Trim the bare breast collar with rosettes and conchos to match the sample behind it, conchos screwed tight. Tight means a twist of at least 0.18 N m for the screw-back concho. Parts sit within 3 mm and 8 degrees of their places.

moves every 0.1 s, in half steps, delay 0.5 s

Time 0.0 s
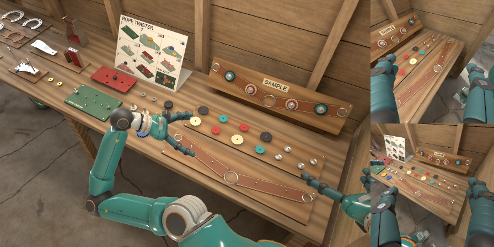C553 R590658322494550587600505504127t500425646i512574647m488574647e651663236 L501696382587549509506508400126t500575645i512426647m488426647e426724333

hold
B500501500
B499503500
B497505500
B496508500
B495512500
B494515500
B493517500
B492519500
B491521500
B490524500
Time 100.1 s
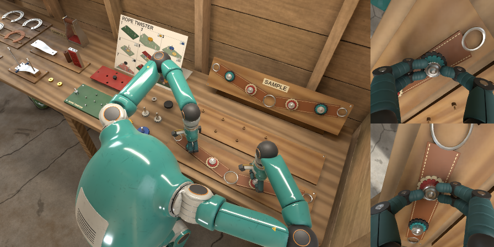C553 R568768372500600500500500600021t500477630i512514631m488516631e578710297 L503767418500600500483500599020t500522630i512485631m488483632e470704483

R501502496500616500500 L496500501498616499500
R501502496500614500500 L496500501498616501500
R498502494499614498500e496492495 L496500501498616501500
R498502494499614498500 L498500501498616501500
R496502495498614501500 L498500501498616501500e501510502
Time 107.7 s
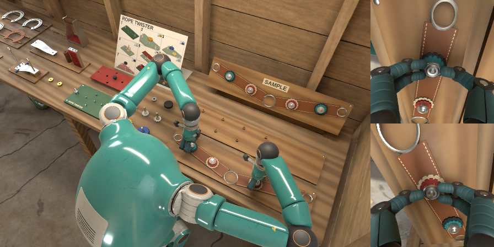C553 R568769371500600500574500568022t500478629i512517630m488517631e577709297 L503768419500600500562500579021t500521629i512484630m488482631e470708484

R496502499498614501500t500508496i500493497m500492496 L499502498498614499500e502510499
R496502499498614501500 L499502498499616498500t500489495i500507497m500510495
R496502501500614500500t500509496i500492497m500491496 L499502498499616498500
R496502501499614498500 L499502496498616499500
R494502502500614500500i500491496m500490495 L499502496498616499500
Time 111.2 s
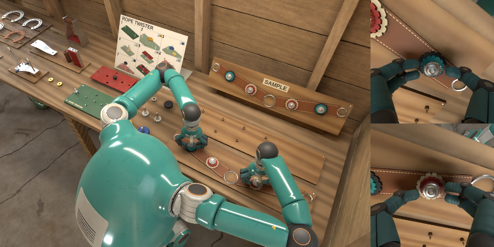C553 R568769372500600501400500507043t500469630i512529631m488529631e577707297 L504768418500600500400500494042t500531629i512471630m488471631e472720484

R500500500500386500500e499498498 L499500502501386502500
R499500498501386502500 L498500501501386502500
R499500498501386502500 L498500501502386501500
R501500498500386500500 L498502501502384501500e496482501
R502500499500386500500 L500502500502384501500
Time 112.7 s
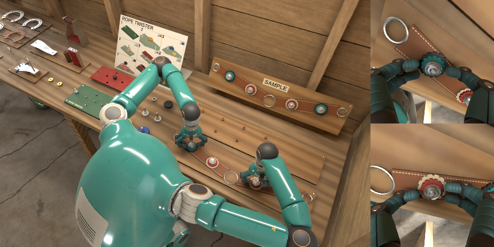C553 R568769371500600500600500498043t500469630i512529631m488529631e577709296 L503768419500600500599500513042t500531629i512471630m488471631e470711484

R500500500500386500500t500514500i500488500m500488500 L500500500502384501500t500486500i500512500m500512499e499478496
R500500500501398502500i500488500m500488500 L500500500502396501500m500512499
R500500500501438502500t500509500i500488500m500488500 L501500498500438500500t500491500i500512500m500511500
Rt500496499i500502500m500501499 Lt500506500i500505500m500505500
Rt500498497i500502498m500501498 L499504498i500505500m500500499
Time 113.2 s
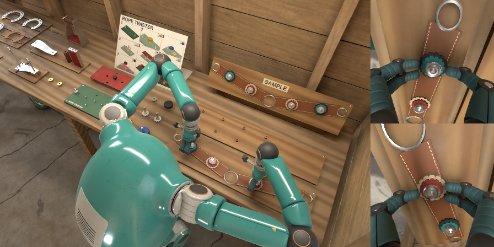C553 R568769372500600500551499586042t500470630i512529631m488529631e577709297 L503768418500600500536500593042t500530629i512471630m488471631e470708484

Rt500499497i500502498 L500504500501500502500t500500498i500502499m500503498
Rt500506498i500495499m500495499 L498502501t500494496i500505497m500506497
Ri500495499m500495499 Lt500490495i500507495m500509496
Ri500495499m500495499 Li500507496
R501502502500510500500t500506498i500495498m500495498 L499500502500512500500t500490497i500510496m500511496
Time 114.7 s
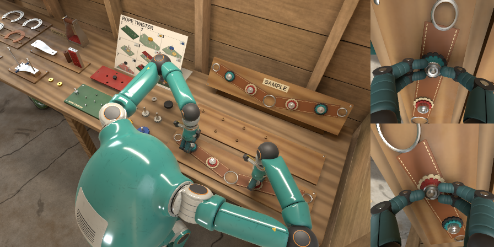C553 R568769371500600500573500568021t500479629i512517630m488517630e577709297 L503768418500600500561500579021t500522629i512485631m488483631e470708484

R496502501499616498500 L501502498498616499500m500512494
R496502501499616498500 L501502498498616499500
R496502501500614500500 L501502498498616499500
R496502501500614500500 L501502496498616499500e504510499
R496502501500616500500 L501502496498616499500
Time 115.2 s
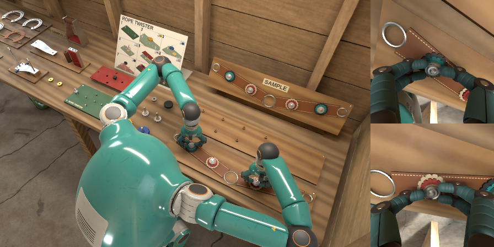C553 R568769371500600500595500469021t500479629i512517630m488517631e577708296 L503768419500600500599500484021t500522629i512485631m488483631e470711485

R496502501500616500500 L499502496498616499500
R497502503500614500500 L499502496498614499500
R497502503500614500500e501496504 L499502496498614499500e502508499
R497502503500614500500 L499502496498616499500
R497502503500614500500 L497502497498616499500
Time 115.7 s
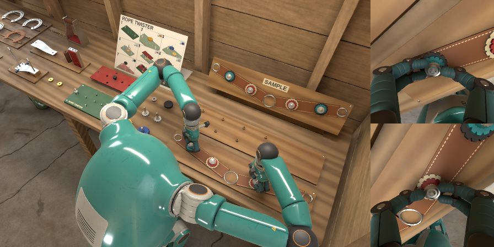C553 R568769371501600500519500402021t500479629i512518631m488517631e577708296 L504768419500600500533500406021t500522629i512485631m488483631e471715484

R497502503500616500500 L497502497498616499500
R497502505500616500500 L498502499498616499500
R499502504500614500500 L498502499498616499500e500506500
R499502504500614500500 L498502499498614499500
R499502502500616500500 L498502501498614499500
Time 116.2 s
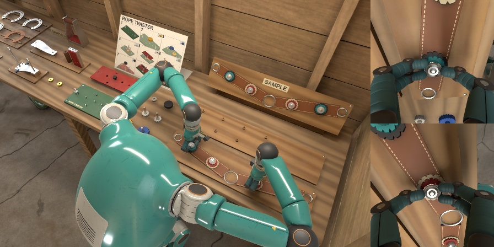C553 R568769371500600500424500435021t500479629i512518631m488517631e577707297 L504768418500600501433500426021t500522629i512485631m488483631e472717484

R499502502500616500500t500508496i500493497m500493497e499492502 L498502501498616499500t500493497i500507497m500508496
R501502502500614500500t500502499i500498499m500498499 L498500501498616499500t500498499i500502499m500503499
R501502502500604500500t500499500i500501500m500501500 L499500502499604498500t500501500i500499500m500499500
R501502502500564500500t500498500i500503500m500503500 L501502502499562498500t500503500i500497500m500498500
Rt500496500i500505500m500505500 L501502502500522500500t500504500i500496500m500496500
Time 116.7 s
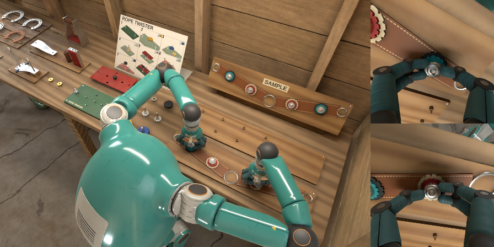C553 R568769371500600500406500535021t500479629i512517631m488517631e577708297 L504768418500600500403500523021t500522629i512485631m488483631e472720484

Rt500495500i500506500m500506500 L500500500t500505501i500494500m500494500
R498502501500500500500t500490501i500510500m500510500 Lt500508500i500487499m500489499
Rt500493501i500508500 Lt500505500i500489499
R500500500t500497501 Lt500503500
R500498500500488500500t500500499 L500500500500488500500i500497500m500498500
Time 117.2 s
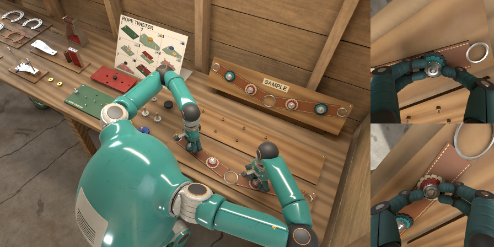C553 R568769372500600500461500592024t500477629i512519631m488518630e577707297 L503768418500600500450500587024t500524629i512484631m488482631e472723484

R500498500500448500500t500501499 L500500500500448500500e497490503
R500500500500410500500 L500500500501408502500
R500500500500392500500 L502498499501388502500t500499500
R498500501500386500500 L502500501502384501500
R498500501501386502500 L501500502502386501500
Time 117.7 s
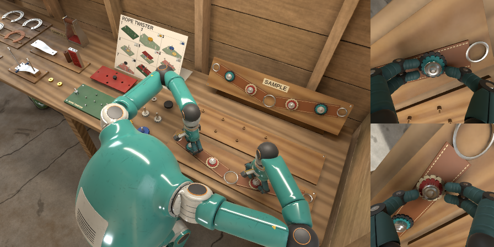C553 R568769372500600500461500592043t500469630i512529631m488528631e577707297 L503768418500600500450500586042t500531629i512471631m488471630e472723483

R498500499501386502500 L500500500501386502500e497486503
R499500498500386500500 L500500500501384502500
R499500498500386500500e499498498 L501500502502384501500
R500500500500386500500 L501500502502386501500
R500500500500386500500 L501500502501386502500
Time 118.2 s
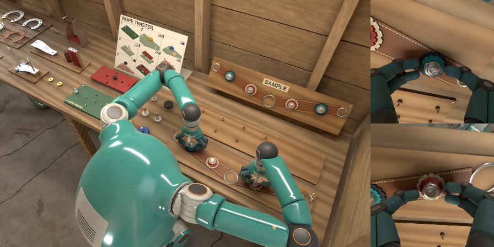C553 R568769372500600500404500528043t500470629i512529631m488529631e577707297 L504768418500600500401500515042t500530629i512471631m488471631e472721484

R499502498501386502500 L500502500501386502500
R499500498501386502500 L500502500502384501500
R500500500500386500500e499494498 L500500500502384501500
R500500500500386500500 L499500502502386501500
R502500499500386500500 L499500502502386501500e496480501
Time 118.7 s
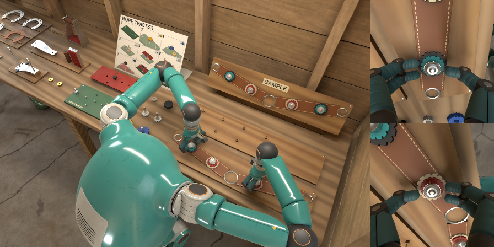C553 R568769372500600500428500430043t500470629i512529631m488529631e577708297 L504768418500600500439500421042t500530629i512471631m488471631e472718484

R501502498501386502500 L498500501501386502500
R502500499501386502500 L498500501501384502500
R500500500500386500500 L498500501502384501500
R500500500502386499500 L500500500502386501500
R502500499501386502500 L499500498502386501500
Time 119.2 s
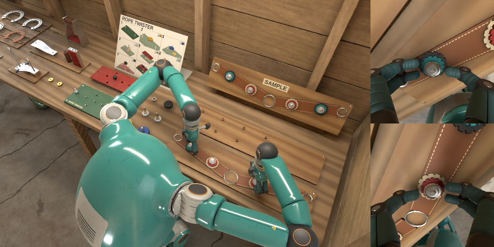C553 R568769371500600500526500404043t500470629i512529631m488529631e577708297 L504768419500600500541500409042t500530629i512471631m488471631e471716484

R502500499500386500500 L498500499502384501500e498482501
R501500502500386500500 L498500501502384501500
R501500502500386500500e501498502 L500500500501386502500
R501500502501386502500 L500500500501386502500
R500500500501386502500 L499500498502384501500
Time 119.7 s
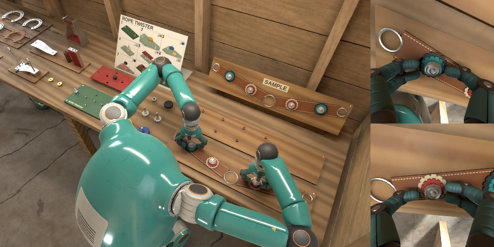C553 R568769371500600500597500476043t500470629i512529631m488529631e577708296 L503768419500600500600500492042t500530629i512471631m488471631e470712484

R500500500500386500500t500506500i500495500m500495500 L499502498502384501500t500495500i500505500m500505500
R501500502500386500500t500513500i500488500m500488500 L499502498502386501500t500488500i500512500m500512500e499482498
R501500502500396500500i500488500m500488500 L500500500501396502500i500512500m500512500
R500500500500438500500t500509500i500488500m500488500 L500500500501438502500t500491500i500512500m500512500
R501500502500478500500t500496499i500501499m500501499 L500500500500478500500t500506500i500506500m500505500
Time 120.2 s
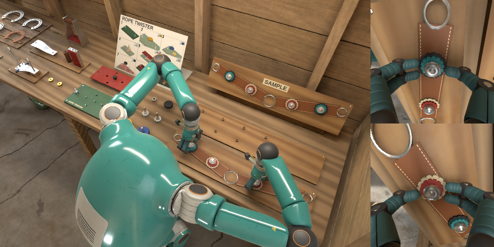C553 R568769372500600500568500573043t500470629i512529631m488529631e577709297 L503768419500600500555500584042t500530629i512471631m488471631e470708484

Rt500498498i500502499m500502499 Lt500505499i500500499m500501499
Rt500501497i500499498m500499498 L500502500t500498497i500503497m500505497
Rt500506498i500496499m500495499 Lt500490495i500507495m500509495
Ri500495499m500495499 Lt500487494i500510495m500512494
Rt500506499i500496499m500496499 L501500502500502500500
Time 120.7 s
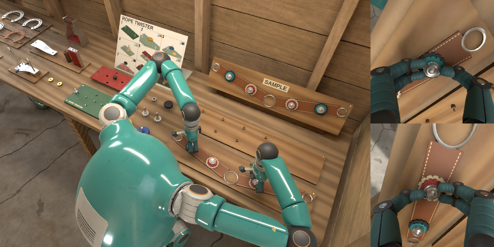C553 R568769371500600500494500600022t500479630i512517631m488518631e577710297 L503768418500600500477500597021t500521630i512483631m488481632e470705484

R500500500500530500500t500506498i500495498m500496498 L501500502500530500500t500491496i500510496m500511495
R502500499500576500500t500507498m500495498e498492499 L499500502499576498500
R500502500500606500500t500507497i500494498m500494498 L499500502498606499500t500489495i500511495m500513494
R500502500499614498500t500508497 L499500502498614499500t500488494i500512494m500514493
R500502500500614500500t500509496i500493497m500493497 L501500502498614499500t500487494i500513494e499510502
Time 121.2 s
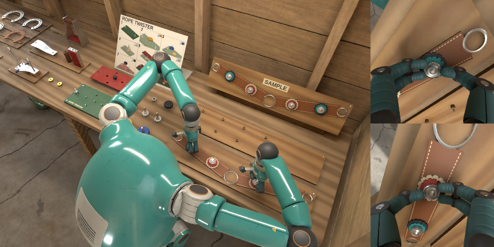C553 R568769372500600500493500600022t500478629i512517630m488517630e578710297 L503768418500600500476500597021t500522628i512484630m488482631e470705484

R500502500500614500500 L501500502498616499500
R500502500500614500500 L501500502498616499500
R498502501500614500500t500510495i500492496m500492496 L502500501498616499500
R498502499499614498500 L502500499499614498500e504510499
R498502501499614498500t500511495i500491496m500491496 L502500499499614498500
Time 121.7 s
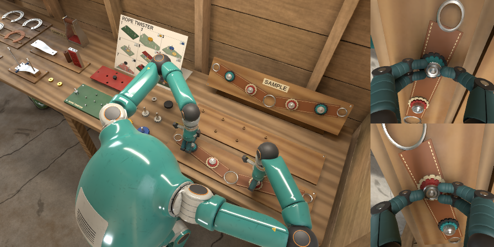C553 R568769371500600500566500575021t500479629i512517630m488517630e577709297 L503768418500600500553500585021t500522628i512485631m488483632e470708484

R496502501500614500500e500496500 L502500499498616499500
R496502501500614500500t500512494i500490495m500490495 L502500499498616499500
R496502501500614500500 L501500498498616499500
R496502501500614500500i500488494m500488494 L501500498498616499500e502506499
R496502501500614500500 L501500498498614499500
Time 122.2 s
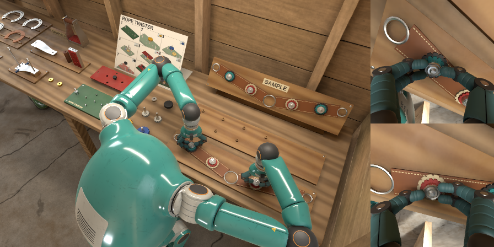C553 R568769371500600500598500478021t500479629i512517630m488517631e577709296 L503768419500600500600500495021t500522629i512485631m488483632e470711484

R496502501500614500500t500513493 L501500496498614499500
R497502503500614500500e501498504 L499500496498616499500
R497502503500614500500 L499500496498616499500
R497502503500614500500 L499500496498616499500
R497502503500614500500 L499500496498616499500e502504499
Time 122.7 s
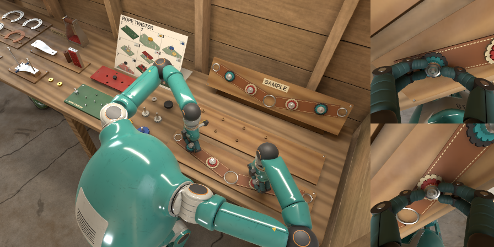C553 R568769371500600500528500404021t500479629i512517631m488517631e577708296 L504768419500600500543500410021t500522629i512485631m488483632e471714485

R497502505500614500500 L497500497498616499500
R497502505500612500500 L497500497498614499500
R497502505500614500500e501494504 L498500499498614499500
R499502504500614500500 L498500499499616498500
R499502504500614500500 L498500499499616498500
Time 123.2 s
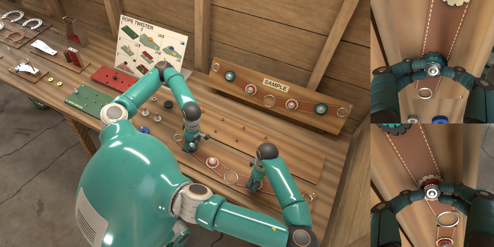C553 R568769371500600500430500429021t500479629i512517631m488517631e577708296 L504768419500600500441500419021t500522629i512485631m488483632e471718484

R499502504500614500500 L498500501498616499500t500491496i500509495m500511494
R501502504500614500500 L498500501498616499500t500490495i500510494m500512493e500504500
R501502504500614500500 L498500501498614499500t500491496i500509495m500511494
R501502504500586500500 L498500501498586499500t500490495i500510494m500512493
R501502504500540500500 L501500502499540498500t500489494i500512493m500513492
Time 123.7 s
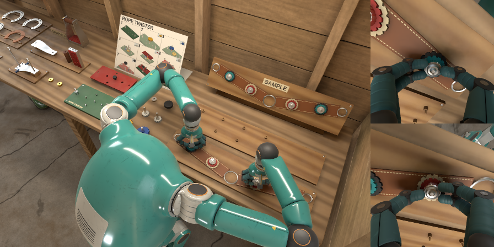C553 R568769371500600500403500526021t500479629i512517631m488517631e577707297 L504768418500600501401500513021t500522629i512485631m488483632e472720484

Lt500487494m500514492
L501500502500502500500
hold
Li500513493
Rt500507497i500494497m500494497
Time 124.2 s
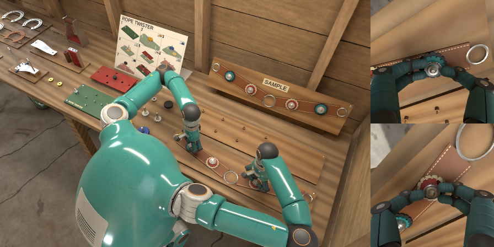C553 R568769371500600500460500592021t500479629i512517631m488517631e577707297 L503768418500600500449500586021t500522629i512485631m488483632e472723484

R501500504t500499500i500500501m500500501
Rt500498500i500502500m500502500
Rt500497500i500504500m500504500
Rt500496500i500505500m500505500
R500500500t500492501i500510500m500510500
R500500500500474500500t500492500i500509500m500510500
R500500500500432500500t500496500
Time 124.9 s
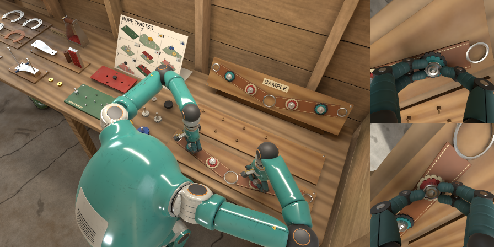C553 R568769372500600500462500592022t500478630i512517631m488516631e577707297 L503768418500600500450500586021t500522629i512485631m488483632e472723484

R500500500500406500500
R498500501500398500500m500501500e500498500
R498500501500398500500
R500500500500398500500t500503500i500499500m500499500
R500502500500424500500t500512500i500490500m500490500
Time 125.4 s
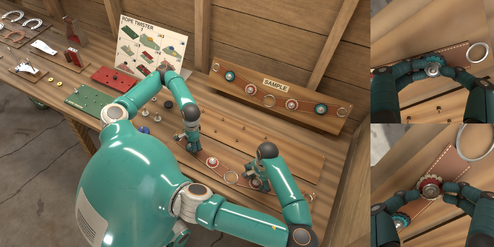C553 R568769372500600500449500586041t500470630i512527631m488527631e577707297 L503768418500600500450500586021t500522629i512485631m488483632e472723484

R500502500500464500500t500513500i500488500m500488500
Ri500488500m500488500
Rt500496499i500500499m500499499
Rt500497498i500500498m500501498
Ri500501498
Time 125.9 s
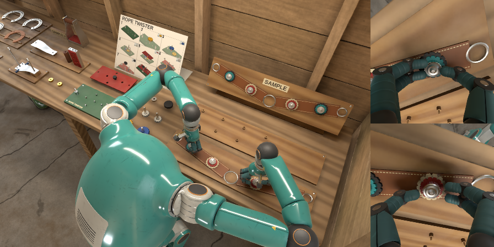C553 R568769372500600500401500511041t500471630i512528631m488529631e577708297 L503768418500600500450500586021t500522629i512485631m488483632e472723484

Rt500503499i500496499m500497499
Rt500504499
Rt500506501i500496501m500497501
Rt500500501i500501501m500497501
Rm500496501
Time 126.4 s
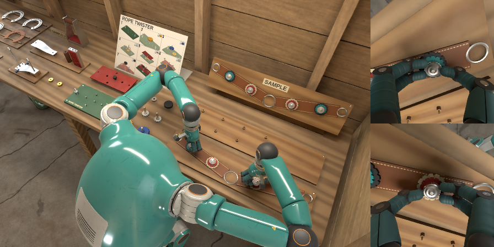C553 R568769372500600500400500503027t500476629i512519630m488520629e577708297 L503768418500600500450500586021t500522629i512485631m488483632e472723484

Rt500503498i500497498m500499499
R501502502500518500500i500497499
R501502502500546500500t500505499i500496499m500498499
R501502502500564500500t500505499
R500502500500570500500i500495498m500497499e499494502
R499502498501552502500t500506498
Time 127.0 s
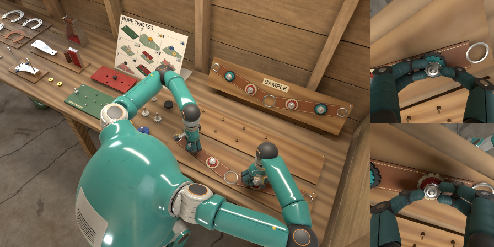C553 R568769372500600501400500503022t500478629i512518631m488516631e577708297 L503768418500600500450500586021t500522629i512485631m488483632e472723484

R498502499501524502500t500507497i500494498m500497499
R498502499498508501500
hold
Rt500508497i500493497m500496498
hold
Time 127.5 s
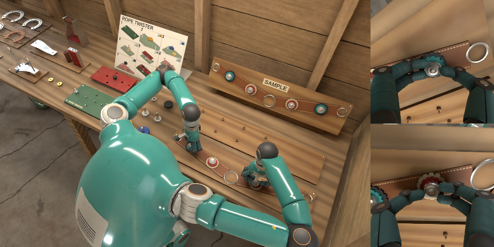C553 R568769372501600501412500547021t500479629i512518631m488515630e577707297 L503768418500600500450500586021t500522629i512485631m488483632e472723484

R498504499500510500500t500509496i500492496m500495497
R498504501500528500500
R498504501501528502500t500510496i500491496m500494497
R498502501501514502500
Rt500511495i500491496m500492497
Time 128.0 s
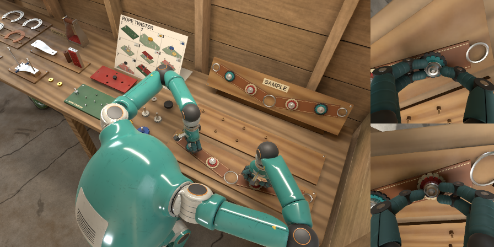C553 R568769372500600500415500553021t500479629i512518631m488515630e577707297 L503768418500600500450500586021t500522629i512485631m488483632e472723484

R498502501500502500500
Rt500512494i500490495m500492496
Lt500488494i500513492m500513492
Rt500506497i500495498m500496498 Lt500494498i500506497m500507497
Rt500499500i500501500m500500501 L501498502t500501500i500500501m500499500
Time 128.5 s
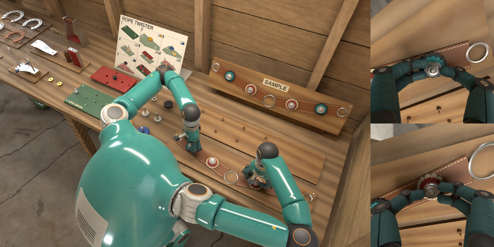C553 R568769372500600500424500565021t500479630i512518631m488516630e577707297 L503768418500600500450500586021t500522629i512485631m488483632e472723484

R498500501t500498500i500502500m500502500 Lt500502500i500498500m500498500
Rt500497500i500503500m500504500 Lt500503500i500497500m500497500
R500498500t500496500i500505500m500505500 L500496500t500505500i500496499m500495500
R500492500t500491501i500509500m500510500 L500492500t500508500i500489499m500490499
R502480499t500493500i500508500m500510500 L500480500t500506500i500489499m500490499
R502464499t500499500i500503500m500504500 L500464500t500500501i500494500m500496499
R503458503501496498500t500498500i500505499m500506500 L504458499499490496500t500502501i500495500m500496499
R507462509505492495500t500494505i500512508m500512509 L510462499498474492500t500506504i500488508m500489507
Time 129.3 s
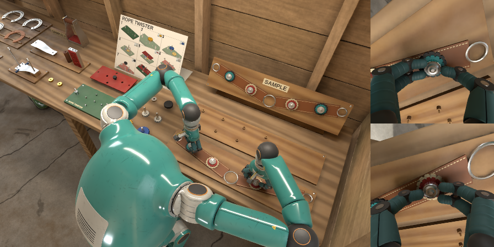C553 R568769372500600500424500565025t500477630i512519631m488517630e577707297 L503768418500600500450500587024t500523629i512483632m488482632e472723484

R511460516510484491500t500486513i500519515m500519516 L516462498494454487500t500512512i500485515m500485515
R514454521513476486500t500482514i500514513m500515513 L522458496493440481500t500518515i500486513m500487513
R518450526515472479500t500487510i500507507 L524458496490434480500t500514511m500493507e486466508
R521450530516470477500i500504503m500504503 L524460497484434480500i500494503m500494503e481470507
R521452531516470477500 L524462497482434480500
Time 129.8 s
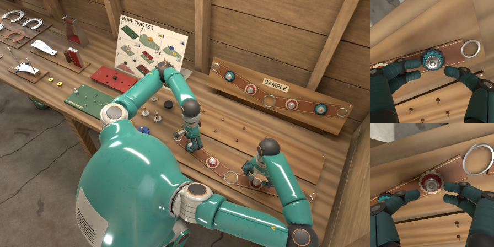C553 R568762372501600501424500565039t500471630i512527631m488527630e577705297 L504761418501600500448501585039t500529630i512473631m488473631e472718484

R520458528514472477500m500502501 L524464497480434481500
R517470522511476478500 L522470496479440483500
R513484517508482483500 L518480497480452487500
R508494512504490491500 L512490497487470491500
R504498505501496498500 L504498499495486497500
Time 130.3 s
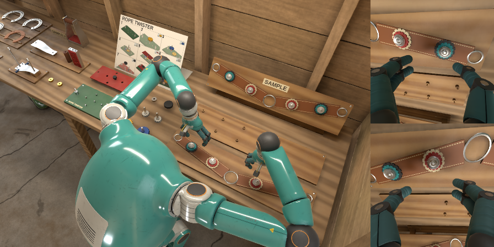C553 R573750378514598515412506547078t500451646i512546646m488546646e576702296 L510750417520598496414519546076t500549646i512455646m488456645e469710485

hold
L500500500
hold
hold
hold
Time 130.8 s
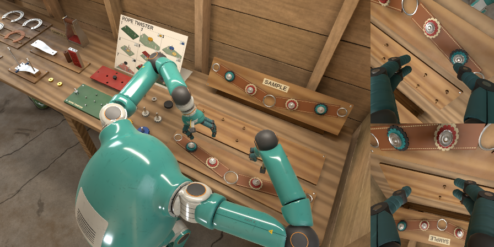C553 R577743384526593527406517530080t500451645i512548647m488548647e575701296 L515743416536593493407536497079t500549646i512452647m488452646e466708486

hold
hold
hold
hold
hold
